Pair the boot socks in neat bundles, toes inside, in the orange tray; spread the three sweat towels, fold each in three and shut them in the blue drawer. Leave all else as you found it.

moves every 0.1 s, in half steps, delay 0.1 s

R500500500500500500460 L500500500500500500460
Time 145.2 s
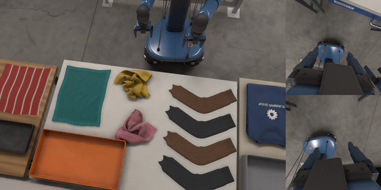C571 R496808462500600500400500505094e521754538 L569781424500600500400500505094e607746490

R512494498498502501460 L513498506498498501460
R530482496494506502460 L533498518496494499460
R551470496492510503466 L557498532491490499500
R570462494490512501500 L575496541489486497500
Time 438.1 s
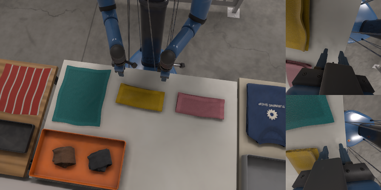C571 R462793387500600498516502599037e445741467 L526793378500600498516502599037e571741445

B500474500
B501464500
B501456501
B501451501
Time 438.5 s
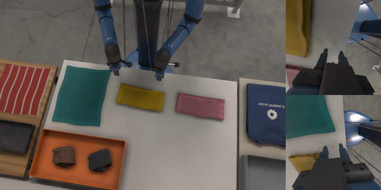C571 R448793389499600498516502599037e430741469 L511793380500600498516502599037e556741447

L496498501500500500500 B500449500
B501450500
B501454501
B501459501
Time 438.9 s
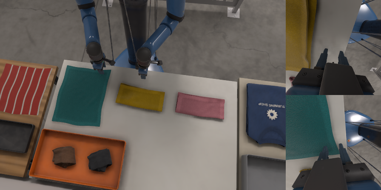C571 R425793393500600498516502599037e408741472 L488793384500600498516502599037e534741450

B500465500
B500474500
B500484500
hold
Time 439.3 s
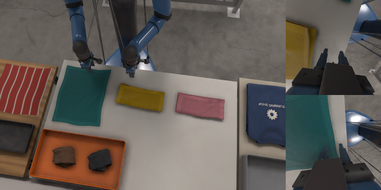C571 R413793395500600498516502599037e396741474 L476793385500600498516502599037e522741452

L508502498 B500499500
hold
B500498500
B500496500
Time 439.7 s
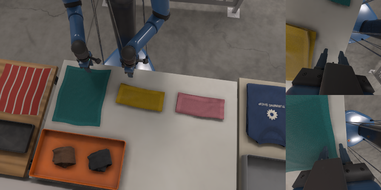C571 R413793394499600498516502599037e396741474 L477793385499600498516502599037e521741452

L494498501 B500494500
B500494500
B500494500
B500494500
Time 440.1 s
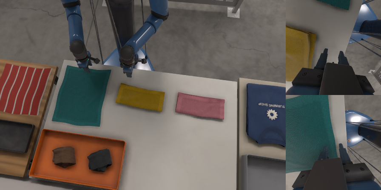C571 R410793395500600498516502599037e393741474 L473793386500600498516502599037e519741453

B500493500
B500492500
B500491500
B501491500
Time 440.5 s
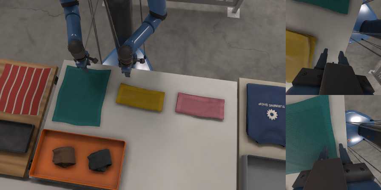C571 R407793395500600498516502599037e390741475 L471793386499600498516502599037e515741453

B501491500
B500490500
B500490500
B500490500
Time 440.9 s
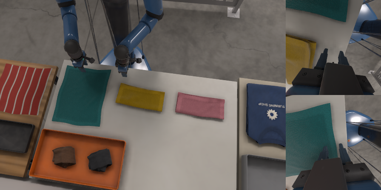C571 R403793396500600498516502599037e385741475 L467793387500600498516502599037e511741454

B500490500
B500489501
B500489501
B500490500
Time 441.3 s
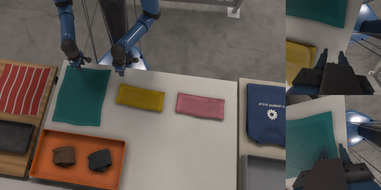C571 R398793397500600498515502599037e381741476 L461793388500600498516502599037e506741455

B500490500
B500490500
B500490500
B500491500
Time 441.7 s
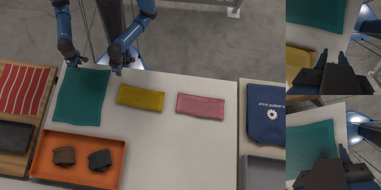C571 R394793397500600498515502599037e376741477 L458793388500600498516502599037e502741455

B500492500
B500492500
B501492500
B501493500
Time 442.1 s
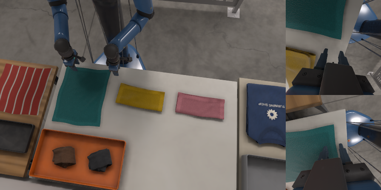C571 R390793398500600498515502599037e373741477 L453793389500600498516502599037e498741456

B500494500
B500495500
B500496500
B500496500
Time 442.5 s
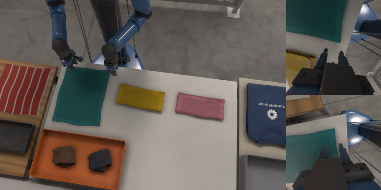C571 R387793398500600498515502599037e370741477 L451793389500600498516502599037e496741456

hold
B500498500
hold
hold
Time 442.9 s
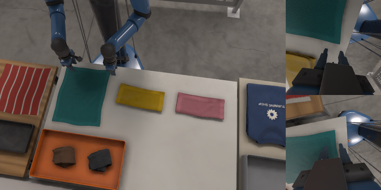C571 R386793398500600498515502599037e369741477 L450793389500600498516502599037e495741456

hold
hold
hold
hold
hold
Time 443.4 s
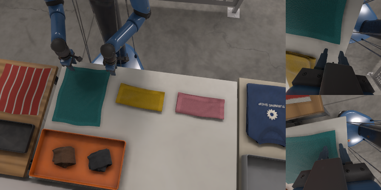C571 R387793398500600498515502599037e369741477 L450793389500600498516502599037e495741456

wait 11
R488506503 L486506503
R477512506 L475512506
R470512505 L471512509
R470512505 L469512510
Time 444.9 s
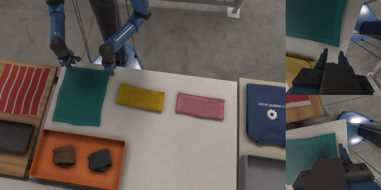C571 R382795399500600498515502599037e371740480 L446795390500600498516502599037e496741454

R473514507 L469514508
R475514506 L473514507
R484512504 L484510504
R494510501 L496510501
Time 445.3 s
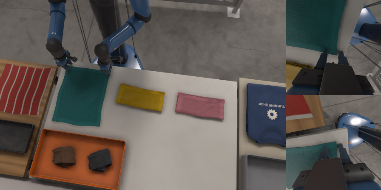C571 R377798400500600498515502599037e374740482 L440798392500600498516502599037e496742451

R500506498498502500500 L500508500498500500500
R500506500 L500506500
R500506500500500500500 L500506500
hold
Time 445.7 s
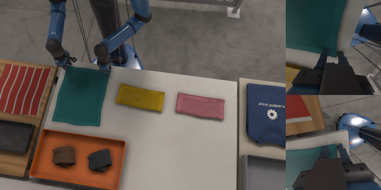C571 R377799400500600496516504599037e374739482 L440799392500600496516504599037e496742451

hold
R500506498502500500494 L500504498502500500494
R499504494 L499504494
R498504492 L500504492
R498506490 L499504490
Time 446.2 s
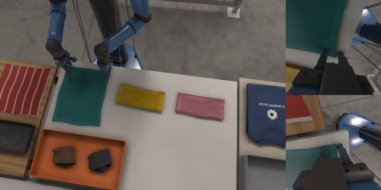C571 R377799399500600496516504599033e374740481 L440799391499600497516503599037e495742451

R499506490502500500494 L499504488
R499504490 L499504490502500500494
R498504490502500501494 L499504490
R497504488 L499504490500500500494
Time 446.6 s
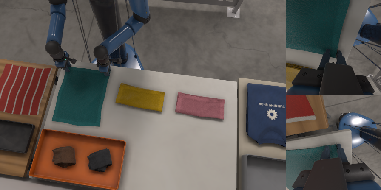C571 R377799397500600497516503599021e374741479 L440799389499600497516503599025e494742450

R498506492500500500494 L500504492
R499506494 L501504496502500500494
R500504500502500500495
L502504500501500498495
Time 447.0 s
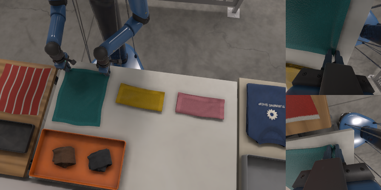C571 R377799396500600497516503599010e374741478 L439799388499600497516503599014e493743449

R499506502502500501497
L502504501500500500497
R499506502500500500497 L502504501500500500500
hold
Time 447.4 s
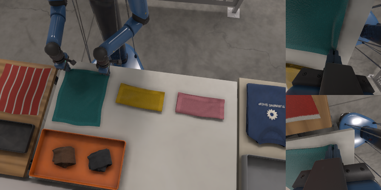C571 R377799396500600497516503599004e374741478 L439799387499600497516504599005e493743449

hold
R500494498 L501494496
R498480492500500502500 L499480490500500498490
R497466482497500503500 L496466483496500499500
